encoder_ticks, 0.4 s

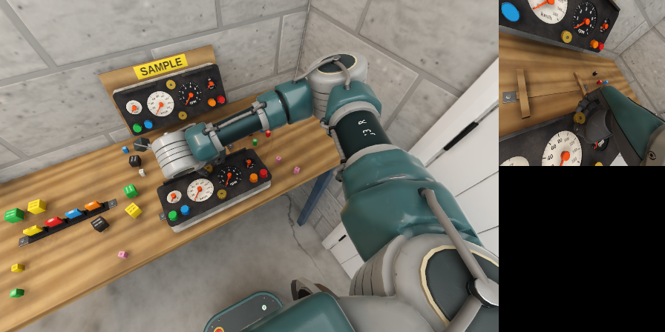R joints 84 31 -105 114 49 -100 130, 492 -78 65, 0 0 -100, 73 -68 0, 17, tips 13 31 124, 24 63 125, 6 63 125, -10 43 56, -22 41 51. Torso joints 728. Base. Camera 119 -34 588, 51 -24 -82, -43 -90 0
3006,2398,856,3349,2608,910,3526,17,13,31,124,24,63,125,6,63,125,-10,43,56,-22,41,51,728,0,0,2048

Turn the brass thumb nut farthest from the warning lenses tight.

3033,2323,840,3250,2766,836,3738,2,16,43,120,23,58,123,6,58,123,-10,43,56,-21,41,51,726,0,0,2048
